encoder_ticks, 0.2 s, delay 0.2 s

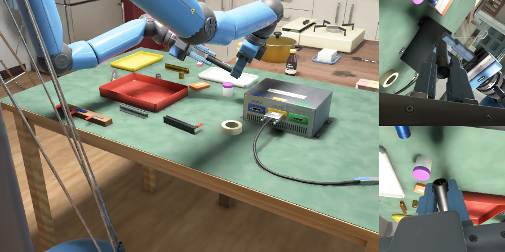R joints -15 46 47 27 -94 68, 635 35 105, -13 43 -90, -79 -59 -16, 19. L joints 6 2 102 55 -66 -131, 579 101 141, 60 -69 -41, 50 -8 86, 19. Torso joints 648. Base. Camera -174 -927 541, 49 75 -45, 84 -55 0
1878,2569,2585,2350,980,2818,19,2118,2073,3208,2674,1294,555,19,648,0,0,2048

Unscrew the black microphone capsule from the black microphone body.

1878,2568,2587,2349,981,2819,0,2118,2074,3207,2677,1293,1169,0,648,0,0,2048
